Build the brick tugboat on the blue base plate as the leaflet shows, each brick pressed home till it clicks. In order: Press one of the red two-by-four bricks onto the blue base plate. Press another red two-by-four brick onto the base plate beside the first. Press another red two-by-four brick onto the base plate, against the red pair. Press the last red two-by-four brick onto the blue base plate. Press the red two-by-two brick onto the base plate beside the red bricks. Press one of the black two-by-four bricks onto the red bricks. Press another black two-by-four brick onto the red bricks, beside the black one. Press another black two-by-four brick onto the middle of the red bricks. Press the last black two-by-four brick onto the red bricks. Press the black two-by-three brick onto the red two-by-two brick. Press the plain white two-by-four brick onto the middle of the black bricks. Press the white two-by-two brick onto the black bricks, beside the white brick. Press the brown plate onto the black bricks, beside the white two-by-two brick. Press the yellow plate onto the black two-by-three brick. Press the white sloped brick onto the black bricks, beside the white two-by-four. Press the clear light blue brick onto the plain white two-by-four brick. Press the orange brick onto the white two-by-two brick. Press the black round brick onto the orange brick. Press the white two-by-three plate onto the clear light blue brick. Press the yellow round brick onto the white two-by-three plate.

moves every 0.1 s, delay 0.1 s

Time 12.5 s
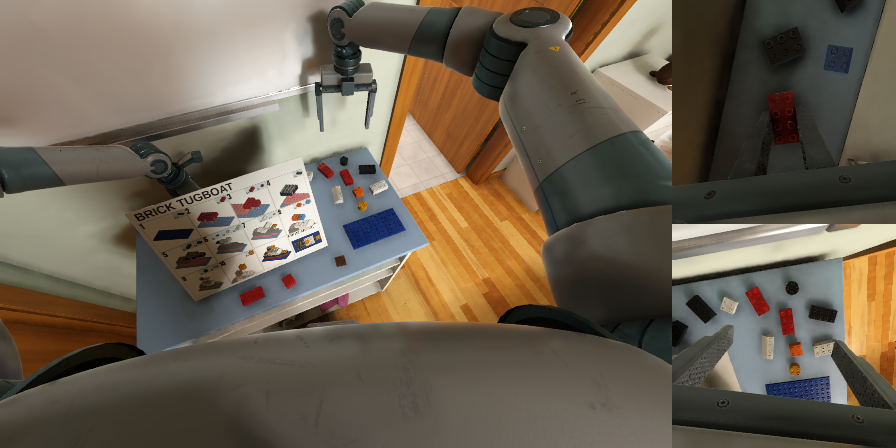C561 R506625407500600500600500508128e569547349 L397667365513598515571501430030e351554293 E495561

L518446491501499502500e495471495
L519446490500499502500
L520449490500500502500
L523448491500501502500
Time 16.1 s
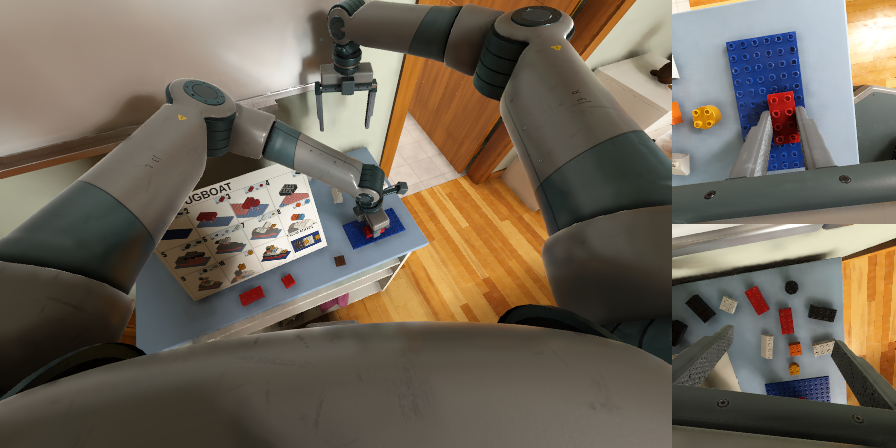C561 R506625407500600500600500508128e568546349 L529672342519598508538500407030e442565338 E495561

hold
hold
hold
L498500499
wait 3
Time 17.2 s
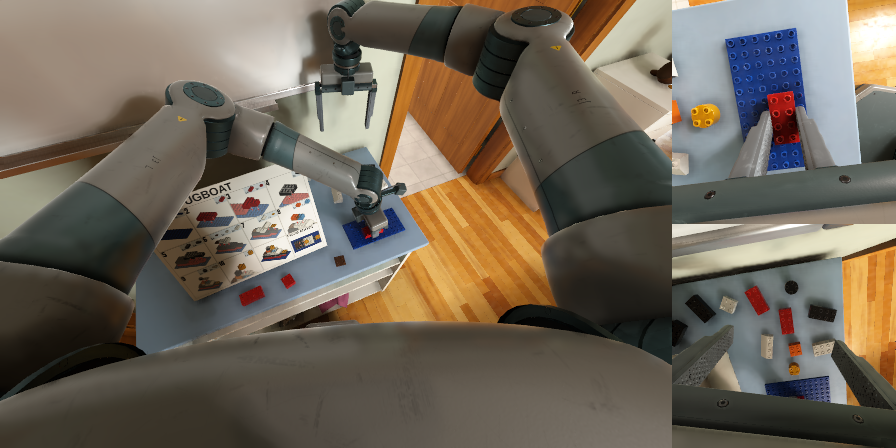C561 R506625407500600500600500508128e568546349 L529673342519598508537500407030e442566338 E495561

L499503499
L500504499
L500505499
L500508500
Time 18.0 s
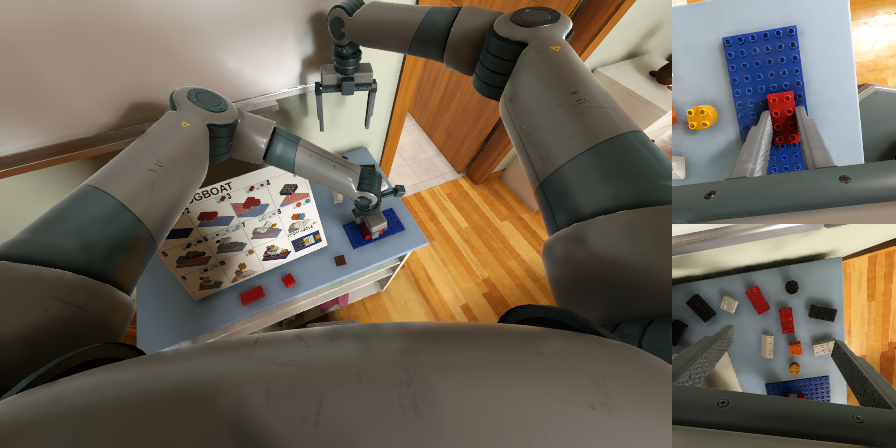C561 R506625407500600500600500508128e568547350 L529675343519598508537500407030e442568338 E495561

hold
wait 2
R500506499500504501500 L500507499
R500513497501509501460 L499502499
R499524494501515500500e501511499 L499501499
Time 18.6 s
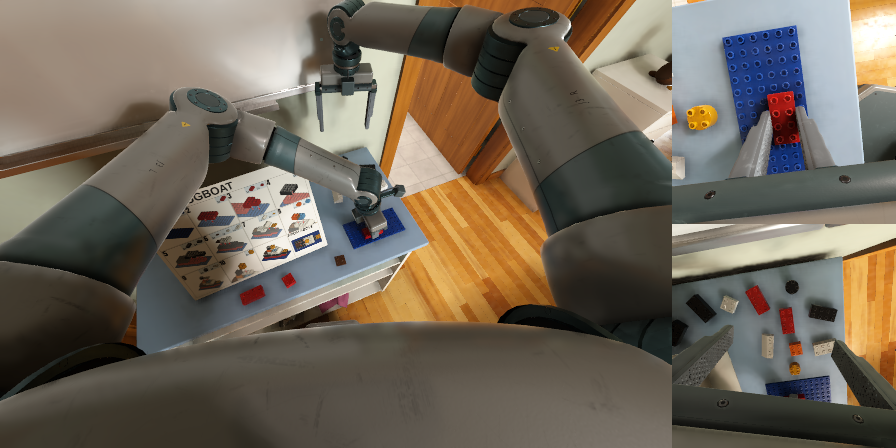C561 R506627407500600500600500504114e569548350 L529675342519598508537500407030e442568338 E495561

R496531491501520500500e497515500 L499500499499500500515
R491539490501525500500e492520499
R487546489502528500500e488526499 L499498498
R481550491502529500500e480530498 L500488498
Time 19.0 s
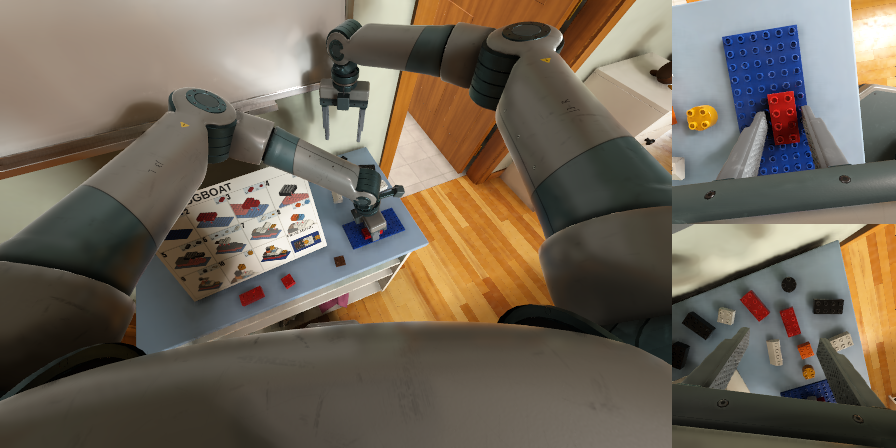C561 R504638404500600501598500481088e567554349 L529676342519598507537500407045e441569337 E495561

R478551493503529500500e474532498 L498479497501501501500
R475548499503529500500e465532497 L489469493501505501500
R474544505503529499500 L478466487501510502540
R476536511502528499500 L464472479501517503540e472467504
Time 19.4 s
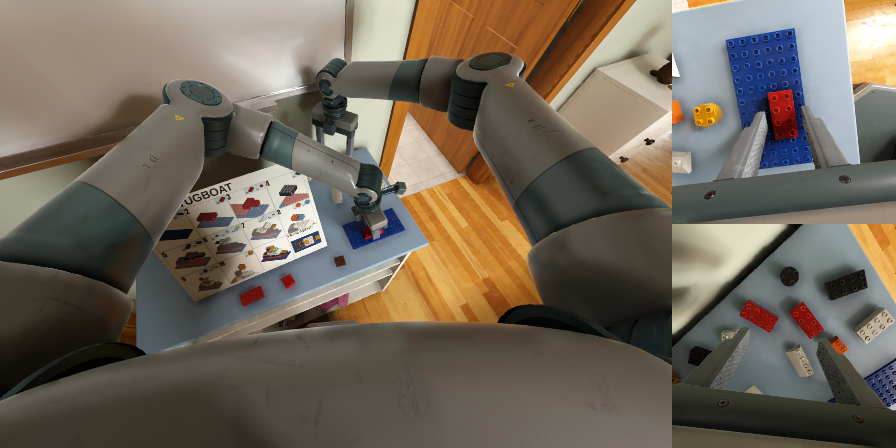C561 R495657403501600504583501444088e557564348 L526667340519598507532501405060e438561339 E495561

R479529515502525498500 L453481472502522504528
R485523514502519498500 L446491469502525504500
R491519509501512499500 L445496467501526505500
R496512505 L445499467501526505500
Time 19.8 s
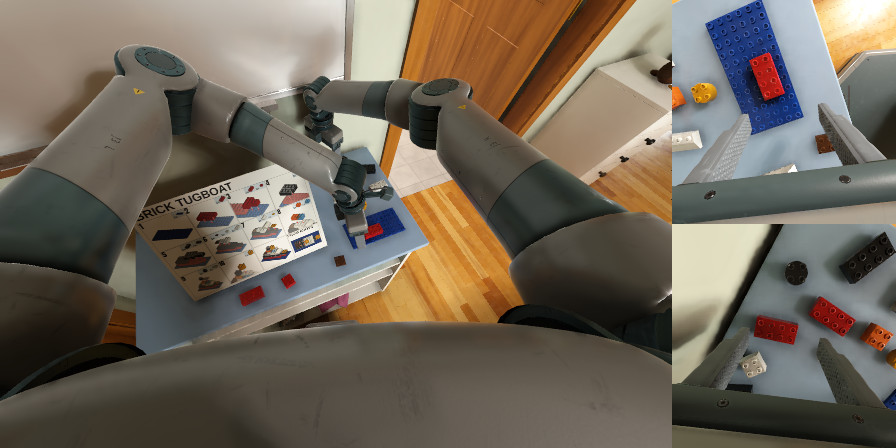C561 R490667408505600504567500425088e542572345 L509662331516599505505504400088e427552339 E495561

R499505501501502500500 L446500467501527505500e467482496
L446500468501526504500e466485494
L447500468500526504500e459496491
L447500468500525504500e451508487
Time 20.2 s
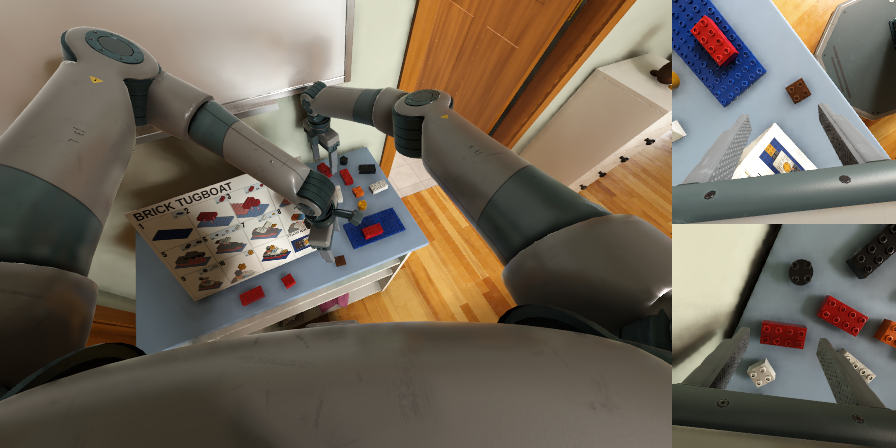C561 R489668409505600505565500424088e539573344 L492662321513599503477506403088e414548337 E495561

L446500468500526504500e447514483
L445500468500526503500e441518477
L445500467499526503500e438520472
R501499498 L445500467499526503500e438519468
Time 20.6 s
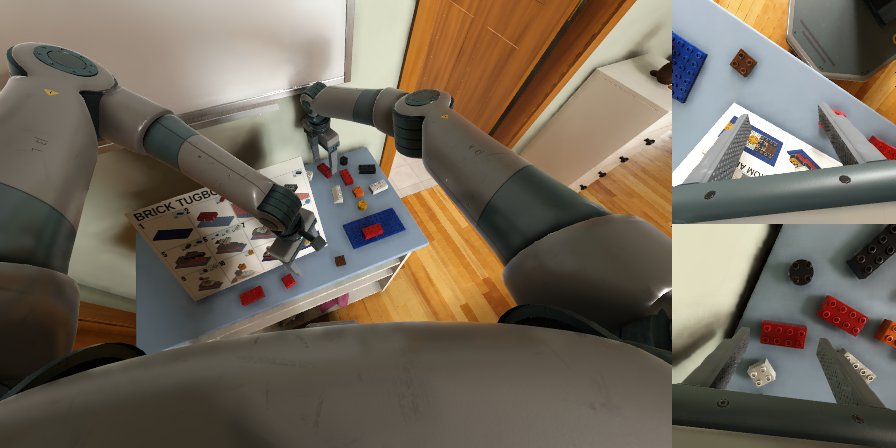C561 R489669409505600505565501424088e540573344 L474662310510600499448505415088e394554330 E495561

L446500467499527503500e439520463
L446500468499527503500e441518459
L447502468499527502500e442517454
L451506470499524502500e447519452
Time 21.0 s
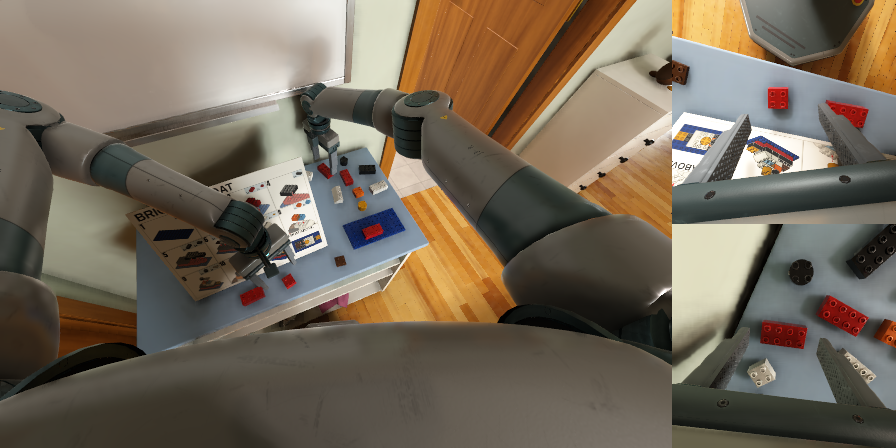C561 R489669409505600505565501424088e540574344 L455663300506600496424502436088e373561316 E495561

L458510474499521502500e456516457
L470515481499515502500e470518466
L481517488500510501500e481517475
L491513494e491515484
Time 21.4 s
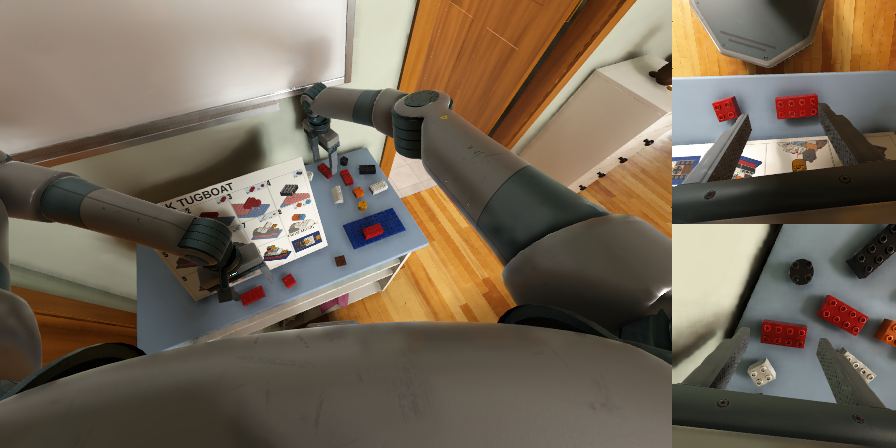C561 R490669409505600505565501424088e540574345 L440667292503600494410500456088e361568303 E495561

hold
L500501499
hold
hold
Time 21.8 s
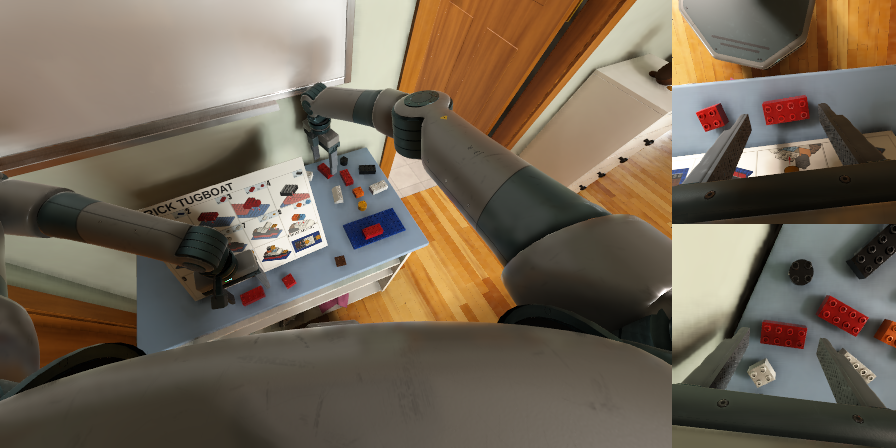C561 R490669409505600505565501424088e540574344 L439669291503600494409500458088e359570300 E495561

hold
hold
L503499499
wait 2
L502500499
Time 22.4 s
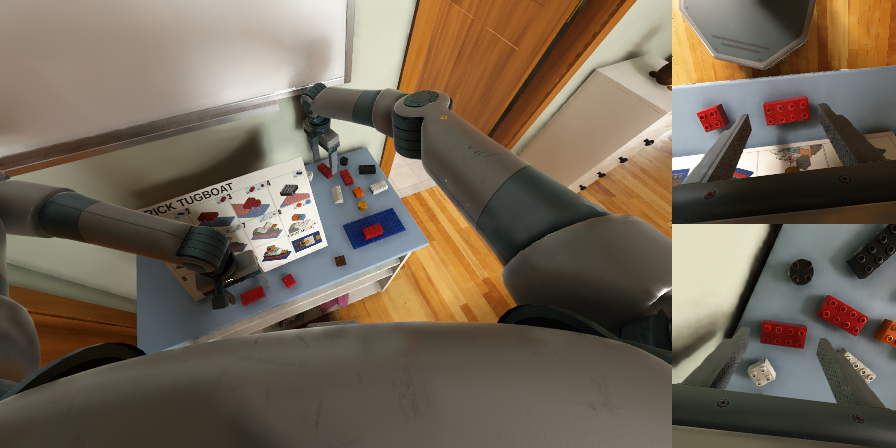C561 R489669409505600505565500424088e540574344 L440669291503600494409500458088e360570301 E495561

hold
hold
R501505499
R501512499
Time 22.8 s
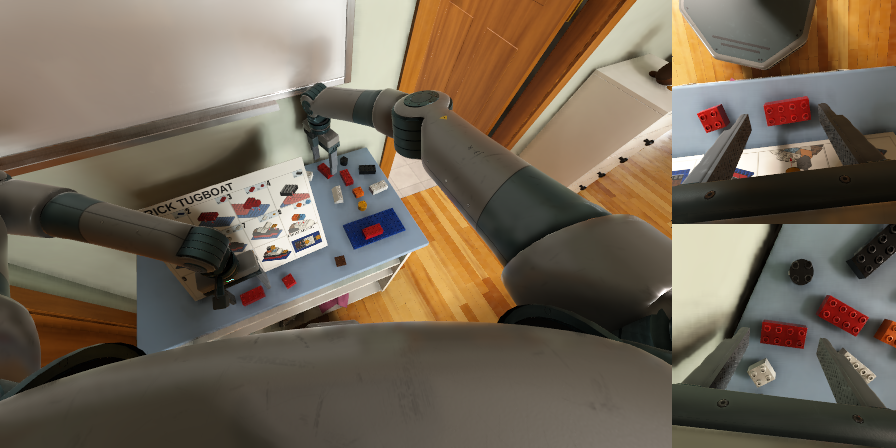C561 R490669409505600505565501424088e539574344 L440669291503600494409500457088e360570301 E495561

R501518499
R501518499
R501515499
R501511498
